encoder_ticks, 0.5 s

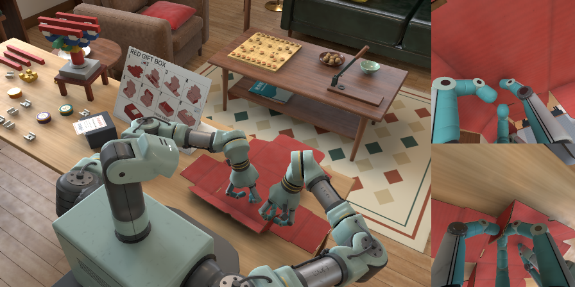R joints 72 27 -73 95 -128 114 122, 464 -71 803, -20 21 -96, 8 98 20, 2, tips 0 -15 132, 6 1 134, -5 1 133. L joints 72 25 -82 94 -130 90 46, 521 39 759, 7 -27 -96, 99 12 4, 10, tips 0 1 147, 16 -10 108, -16 -10 108. Torso joints 263. Base. Camera -249 -412 1806, 59 46 -67, 61 -79 0
2863,2355,1222,3133,591,3350,3434,2,0,-15,132,6,1,134,-5,1,133,2872,2338,1116,3115,570,3070,2577,10,0,1,147,16,-10,108,-16,-10,108,263,0,0,2048

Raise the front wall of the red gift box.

2855,2366,1226,3178,580,3345,3460,29,0,-28,132,19,10,133,-19,10,132,2863,2335,1110,3109,570,3069,2577,18,0,13,153,16,-10,108,-17,-10,109,263,0,0,2048
